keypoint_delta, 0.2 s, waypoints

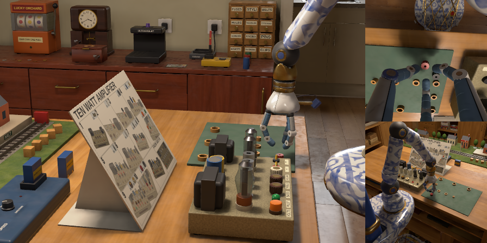R 279 530 1525, 0 100 0, -60 0 -80, 31, tips 0 -23 147, 20 12 147, -20 12 147. Base. Camera 594, 0 30 96, 100 0 0

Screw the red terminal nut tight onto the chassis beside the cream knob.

R500506500503500506498501498t500500501i500500500m500500500 B500500500
